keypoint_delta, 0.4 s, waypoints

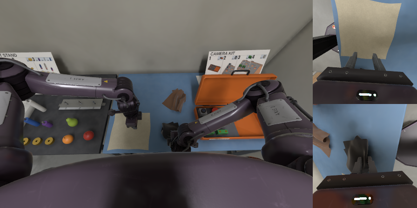R 99 696 186, -3 88 47, 5 47 -88, 18. L -118 601 242, -1 100 0, 0 0 100, 47. Base. Head -3 58. Camera 724, 0 85 52, 100 0 0

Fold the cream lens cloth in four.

R501480484501499501501499501 L500500500 B500500500 E500500
